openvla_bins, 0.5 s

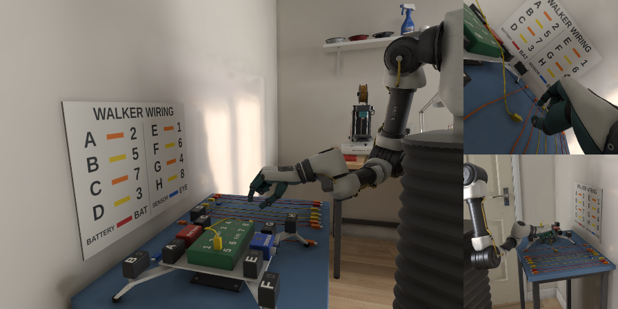R 71 131 762, -51 79 35, -86 -50 -12, 11, tips 15 28 125, 15 65 126, 7 44 75, -10 40 66, -21 39 60. Base. Camera 324, -4 -99 -16

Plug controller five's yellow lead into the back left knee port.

127 132 128 155 138 70 28 128 128 128 128 128 128 128 128 128 128 128 128 128 128 128 128 128 128
